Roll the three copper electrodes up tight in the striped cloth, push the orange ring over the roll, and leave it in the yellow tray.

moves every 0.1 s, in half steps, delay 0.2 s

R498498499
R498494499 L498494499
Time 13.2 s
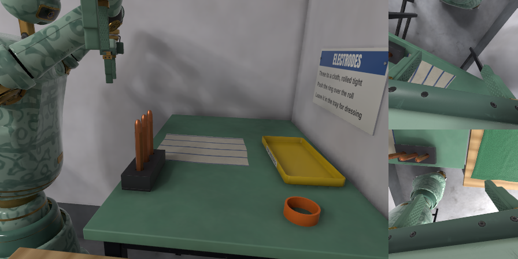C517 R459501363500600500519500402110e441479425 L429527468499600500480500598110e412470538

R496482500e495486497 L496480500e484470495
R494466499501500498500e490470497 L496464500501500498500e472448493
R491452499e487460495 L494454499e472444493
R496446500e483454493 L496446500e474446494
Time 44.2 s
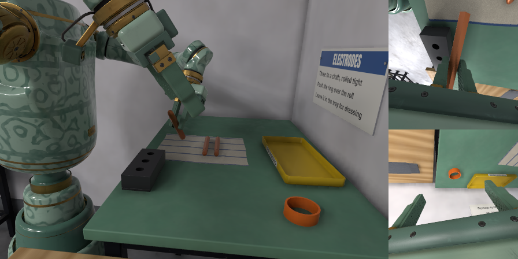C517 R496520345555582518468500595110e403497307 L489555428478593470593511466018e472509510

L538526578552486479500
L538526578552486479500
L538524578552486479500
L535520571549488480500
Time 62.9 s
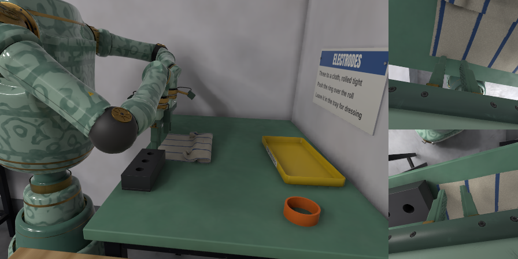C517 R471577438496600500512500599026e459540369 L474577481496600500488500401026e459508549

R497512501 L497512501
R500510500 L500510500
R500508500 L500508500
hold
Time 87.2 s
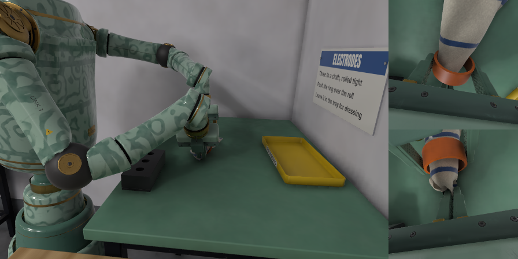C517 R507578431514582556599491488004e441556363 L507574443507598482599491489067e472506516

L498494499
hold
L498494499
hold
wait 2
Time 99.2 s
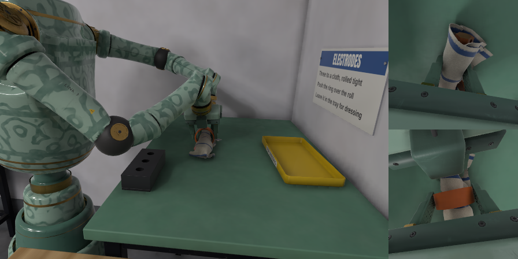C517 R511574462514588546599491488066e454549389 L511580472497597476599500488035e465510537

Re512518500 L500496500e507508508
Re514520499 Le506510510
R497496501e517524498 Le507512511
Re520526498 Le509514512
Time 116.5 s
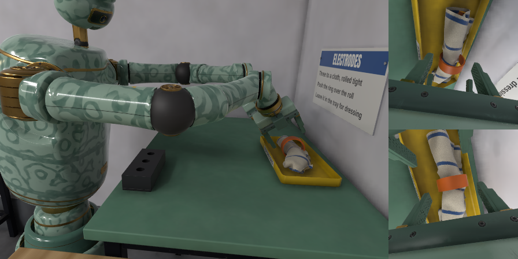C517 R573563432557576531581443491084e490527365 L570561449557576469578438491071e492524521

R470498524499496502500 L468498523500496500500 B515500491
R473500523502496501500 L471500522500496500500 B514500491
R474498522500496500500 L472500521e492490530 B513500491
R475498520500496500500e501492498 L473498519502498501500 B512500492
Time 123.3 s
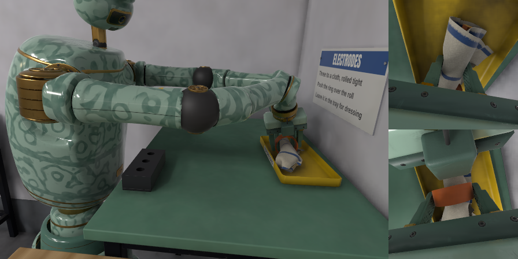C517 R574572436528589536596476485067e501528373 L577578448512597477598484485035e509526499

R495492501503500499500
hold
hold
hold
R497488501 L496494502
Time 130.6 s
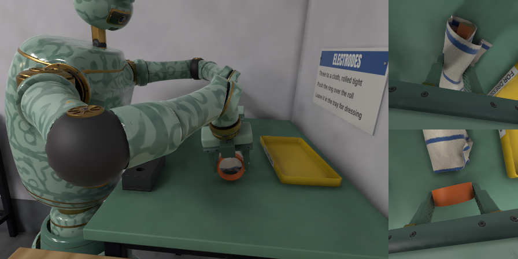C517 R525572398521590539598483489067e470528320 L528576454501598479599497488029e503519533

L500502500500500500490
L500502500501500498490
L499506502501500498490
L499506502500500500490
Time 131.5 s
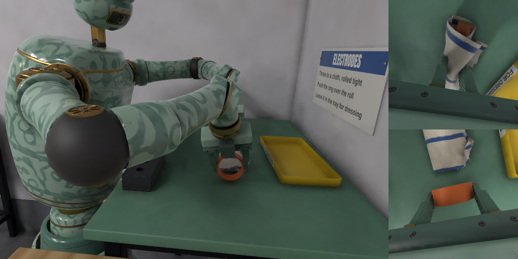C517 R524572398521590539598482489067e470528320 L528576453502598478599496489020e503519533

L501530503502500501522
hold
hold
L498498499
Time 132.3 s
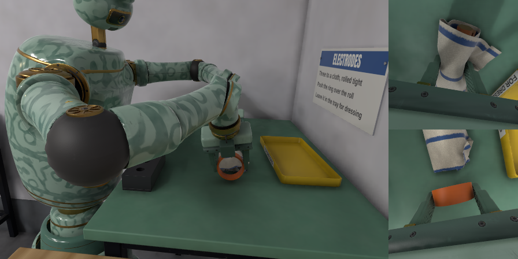C517 R525572398521590539598482489067e470528320 L528580454502598479599496489042e503521533

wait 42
L498496499500500500516
L498492499
L500472504
L500438512
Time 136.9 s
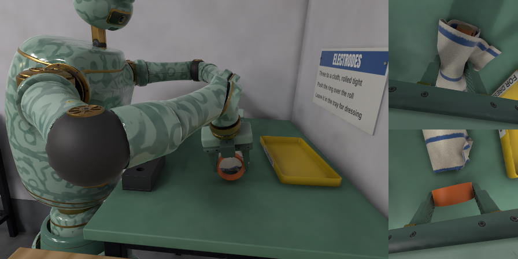C517 R525572398521590539598483489067e470528320 L528579454501598479599496489059e504521533

L501430531495502501483
L505450559486502504500
L510480578482500503476
L509504579479500504500
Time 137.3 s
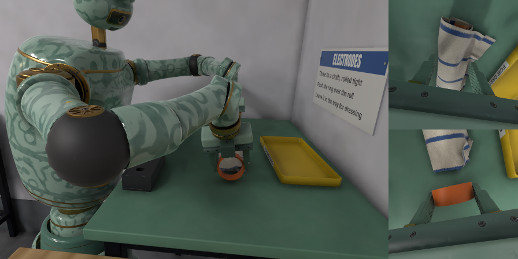C517 R525572398521590539598482489067e470528320 L529567459501597476599496488041e499516541

L506524569477502503489e451536569
L506546554480502502500
L503542534487500502500
L501520514
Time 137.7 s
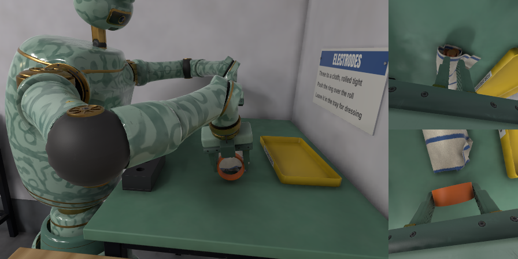C517 R525572398521590539598482489067e470527320 L531570475499592460599496488013e489524556

L499504502498500499500
hold
L499498502
L498506492497500501496
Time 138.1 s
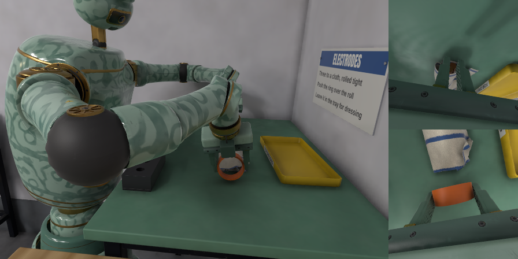C517 R525572398521590539598483489067e470528320 L531574478498590456599496488013e487527558

L496520475487500502500
L497522466480500502500
L498512468478500501500
L498504471480500502500
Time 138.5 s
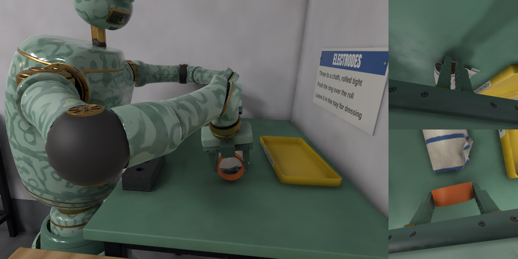C517 R525572398521590539598483489067e470528320 L531577474497587451599497488008e487530558

L497500473485500503500
L496498475488500500500
L496498475490502501497
L496498475490502501500
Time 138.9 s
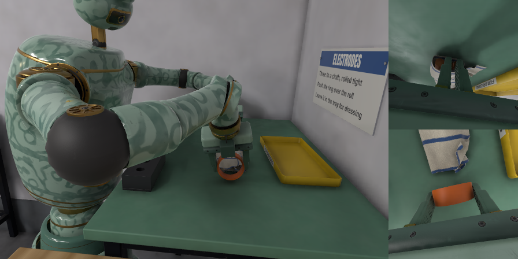C517 R525572398521590539598483489067e470528320 L531578468496579439599497489008e487534557

L496500475490500501508
L498496492498500499500
L501490519510500499500
L502484536518498497500
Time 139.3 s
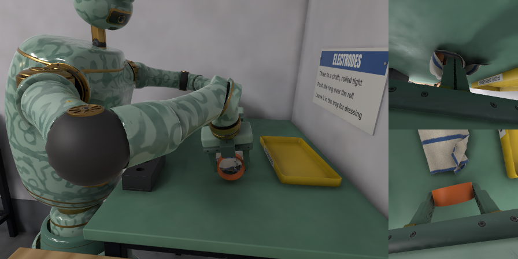C517 R525572398521590539598483489067e470528320 L530578463495575434599497488008e488536556

L502480540523498497500
L503474534524498498504
L504468525527500497500
L502472517523500497500
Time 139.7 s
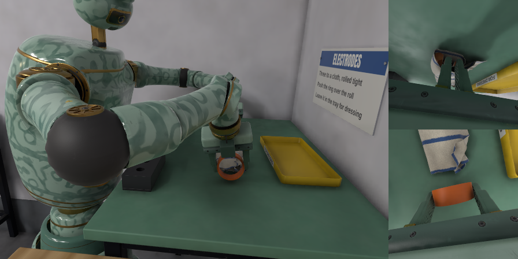C517 R525572398521590539598482489067e470528320 L531574470497584445599496489012e488529557

hold
L499496502
hold
hold
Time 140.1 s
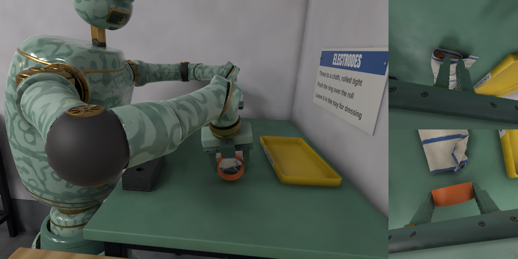C517 R525572398521590539598482489067e470528320 L531570473499590456599496489012e489525555

hold
hold
L498500499
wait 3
L490520501
L482538503
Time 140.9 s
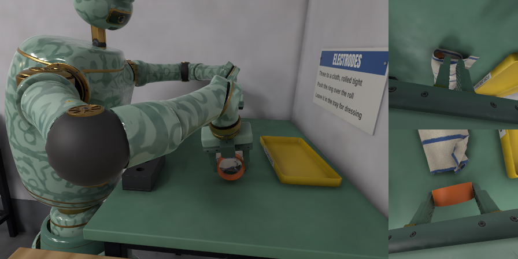C517 R525572398521590539598483489067e470528320 L531570473498590456599496489012e489525555

L482536499
L487526490e500504500
L491514483
L494504478
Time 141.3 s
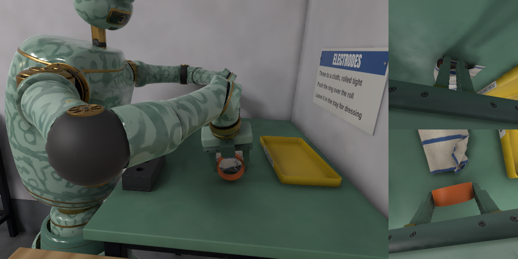C517 R525572398521590539598483489067e470528320 L528578472498590456599496489012e489528556

L494500478
L496500479
L498500480
L498498480
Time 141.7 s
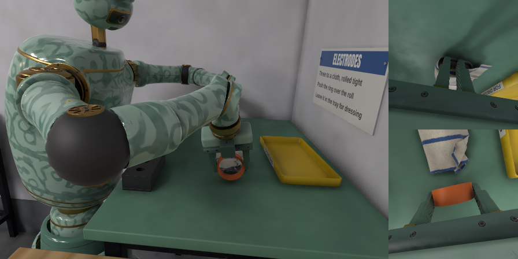C517 R525572398521590539598482489067e470528320 L527579468498590456599496489012e491528554

L498498480
L497498485
L499494509
L504486533
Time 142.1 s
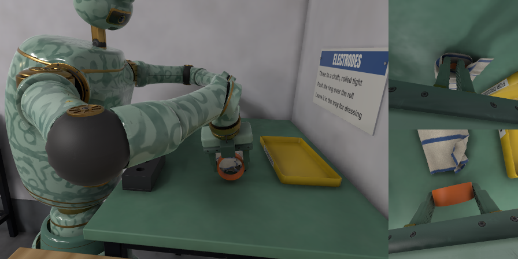C517 R525572398521590539598483489067e470528320 L527579464498590456599496489012e493528551

L507476539503500499500
L510470531504500500500
L510460519509500501500
L510454510512500500500
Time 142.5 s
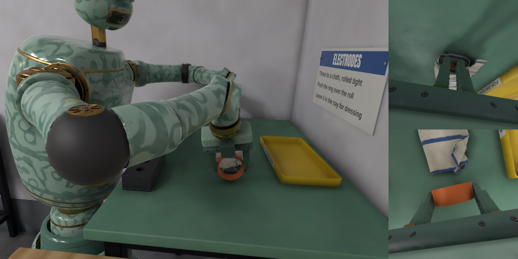C517 R525572398521590539598482489067e470528320 L528574471499590457599496489012e490526555

L507468504
L502488501503500499500
hold
hold
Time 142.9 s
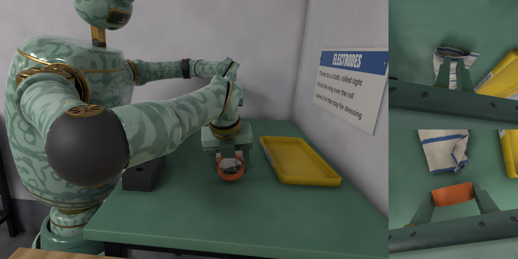C517 R525572398521590539598482489067e470528320 L530567472499593462599497488012e491521553

L501500466509500501500
L502500432518500501500
L503500419522500501500
L503500423522500501500
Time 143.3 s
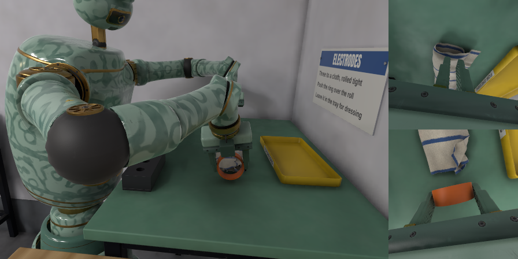C517 R525572398521590539598482489067e470528320 L530568465498595469599498488012e497519545

L501506431522500501500
L499512437522500501500
L498516439521500503500
L498516443519500504500
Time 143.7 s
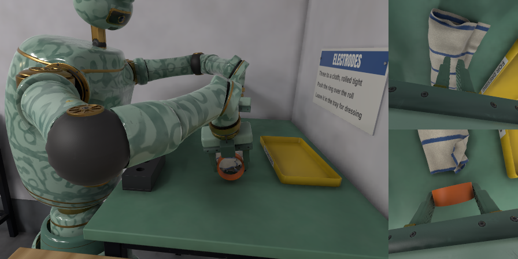C517 R525572398521590539598483489067e470528320 L531570449496599486599502488012e506513523

L499516467511500502500
L499518490
L500520500
L497518501
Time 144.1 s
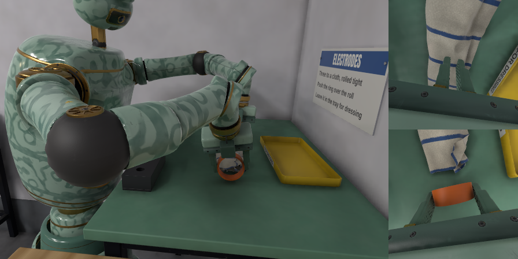C517 R525572398521590539598483489067e470528320 L531574441494600496599506488012e508513511

L491510499
L484502500
L480500502
L480500502
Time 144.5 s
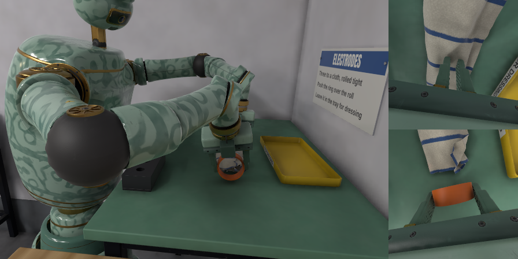C517 R525572398521590539598483489067e470528320 L529576441494600495599505488012e508514511

L481500501500500500500
L481502501e499490502
L480502502
L478502501500500500497
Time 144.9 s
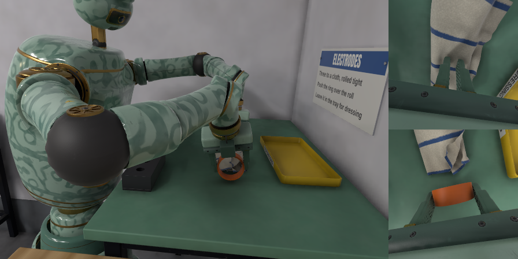C517 R525572398521590539598483489067e470528320 L526576441495600495599505488012e508513512

L478502501500500500509
L480502502
L487502502
hold
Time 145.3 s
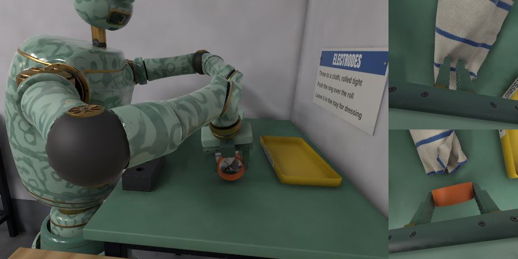C517 R525572398521590539598483489067e470528320 L522576442496600496599504488012e508512514

hold
hold
hold
L498486499499500502507
L499470497497500501534
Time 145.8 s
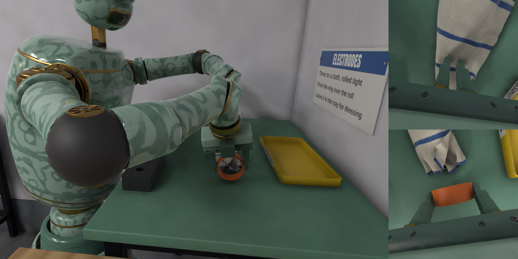C517 R525572398521590539598483489067e470528320 L521576442495600496599504488012e508512514

L501468494494500499500
L504478493492500498527
L505484491489500498500
L503484490489500498527
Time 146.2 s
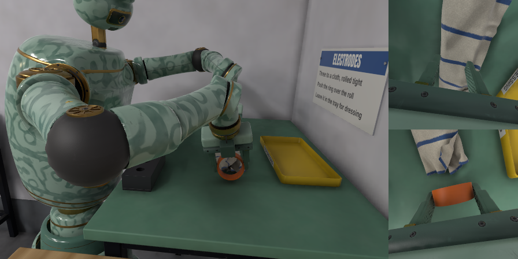C517 R525572398521590539598482489067e470528320 L522570441496600492599503488073e507509515

L503482490490500497500
L503484490490500497500
L500490496
hold
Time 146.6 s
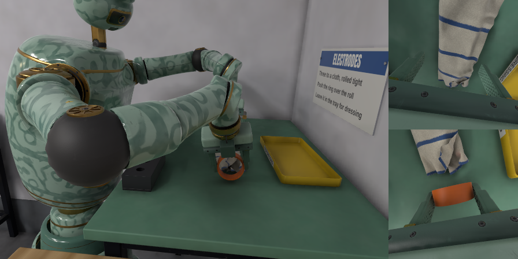C517 R525572398521590539598482489067e470528320 L523567438498599484599500488100e507510517

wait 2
L500500500
L503514502498494499503
L509536508498488499500
L510546510500488500500
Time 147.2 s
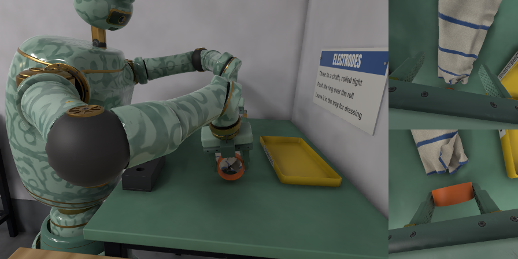C517 R525572398521590539598482489067e470528320 L523567438498599483599500489100e507510518

L508542507500490500500
L503534502
L500530500
L497522501500500500483
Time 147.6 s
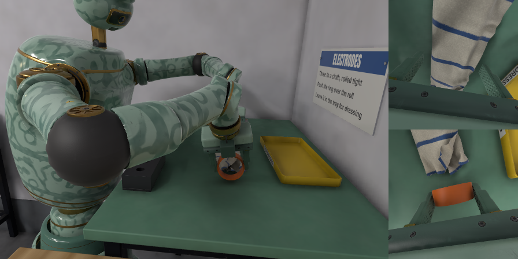C517 R525572398521590539598483489067e470528320 L525576440500598483600500497103e507516519

L495508501
L493500500500500500465
L491498499
L493498500500500500490
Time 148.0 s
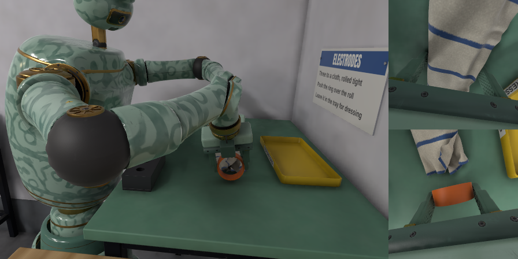C517 R525572398521590539598483489067e470528320 L525580440499598483600500497073e508518519

L497498501500500500490
L497500501500500500490
L497500501500500500490
L497498501500500500490
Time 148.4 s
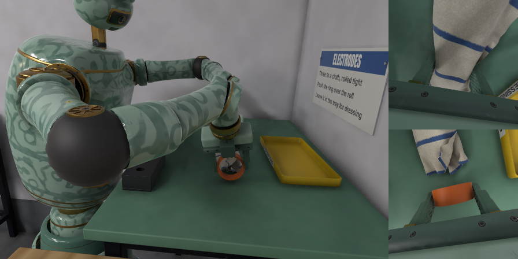C517 R525572398521590539598483489067e470528320 L524580440499598483600500497058e508518519

L500498500500500500490
L500500500500500500490
L500500500500500500490
L497498501500500500490
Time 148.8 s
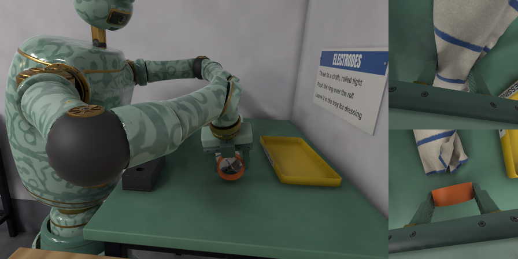C517 R525572398521590539598483489067e470528320 L524580440499598483600500497041e508518519

L497498501500500500490
L500500500500500500490
L500500500500500500490
L497500501500500500490
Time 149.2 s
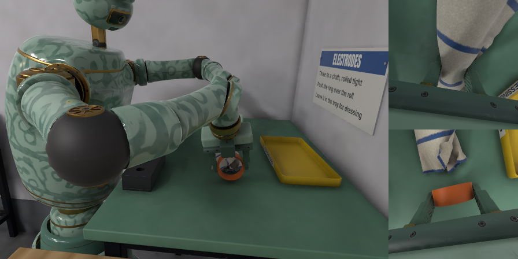C517 R525572398521590539598482489067e470528320 L524580440499598483600500497037e508518519

hold
hold
R499496497503498499500 L499494502493500500500
R499494495507494500500 L499488502484500500500
R499494495508492498500 L499486502481500501500
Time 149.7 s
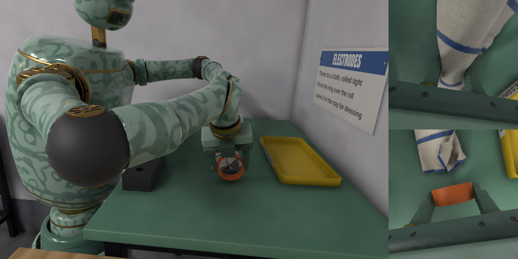C517 R525572398520590539598482489067e469528319 L524580440499598482600500497037e507518520

R500494493508494498500 L499484502481500501490
R500494493507494500500 L499482502481500501490
R499494495507494500500 L499480502484500500490
R499494495507494500500 L500484500489500498500
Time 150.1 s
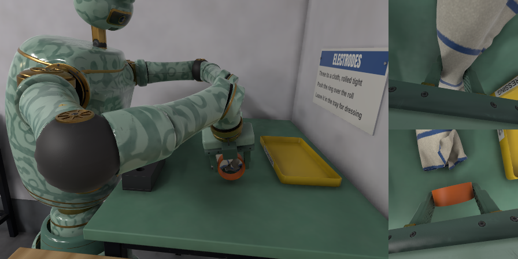C517 R525571396519587545598482493067e466529317 L524578440499595469600500497034e505522528

R498494492507494500500 L498492499496500500500
R499496495505496499500
R498498499
hold
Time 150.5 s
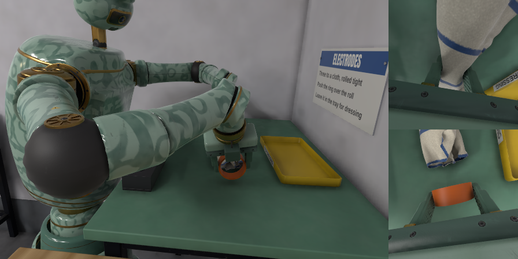C517 R525570395517584551598482496067e464530316 L524576440499593463600500497034e505523530

hold
L497490501
L497484501
L499482502503500499500
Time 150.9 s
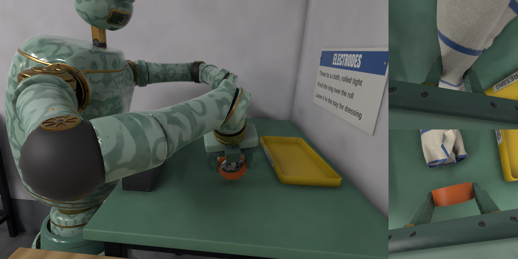C517 R525570395517584551598482497067e464530316 L524576440499593463600500497034e505522530

L499484502
hold
hold
hold
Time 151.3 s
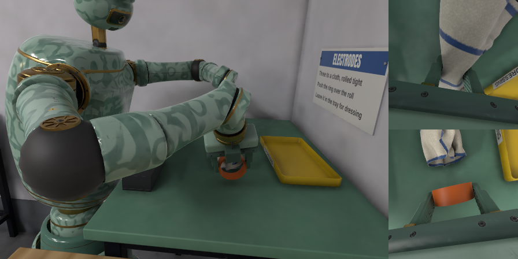C517 R525570395517584551598482497067e464530316 L524574440499593464600500497034e505521529

L499500502500500500490
L499500502500500500490
L498500499500500500493
L498500499500500500493
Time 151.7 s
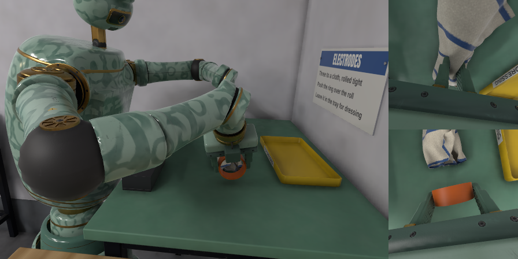C517 R525570395517584551598482497067e464530316 L524573440499593464600500497014e505520530

L499500502500500500495
L499498502
hold
hold
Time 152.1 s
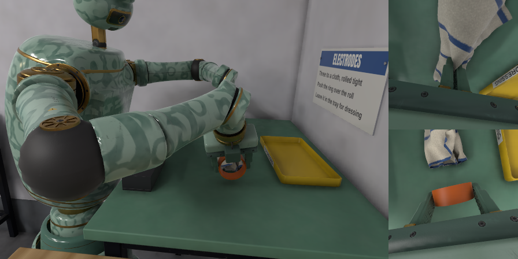C517 R525570395517584551598482497067e464530316 L524573440499593464600500497003e505521530

hold
L503504499512500500500
L505508499523500500512
L511506497524500498500
L514500499520500498525
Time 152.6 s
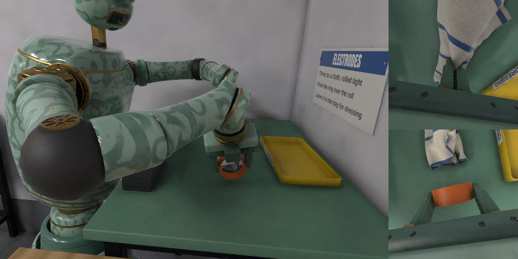C517 R525570395517584551598482497067e464530316 L524574440499596472600500497005e506518525

L513498501516500500500
L516498500514500499500
L527500497
L537500496503500499504
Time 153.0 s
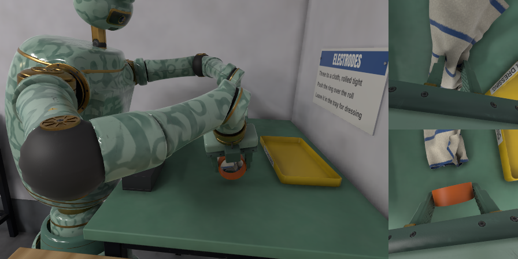C517 R525570395517584551598482497067e464530316 L528574440499599485600500497030e508514517

L541502496
L540504498501500498503
L534500497
L526490494498500499511
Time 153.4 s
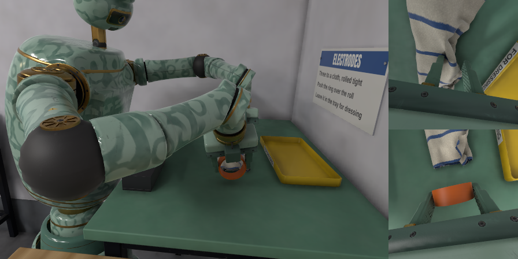C517 R525570395517584551598482497067e464530316 L537575439499599487600500497037e508516512

L512468495
L493448496500500500525
L470452492496498500500
L454466487494500499526
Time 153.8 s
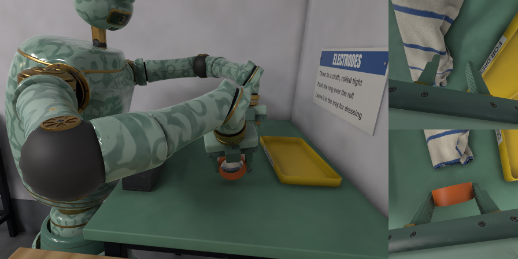C517 R525570395517584551598482497067e464530316 L540569438499599486600500497073e508513510

L444476486491500499500
L443480483490500501500
L462490490
hold
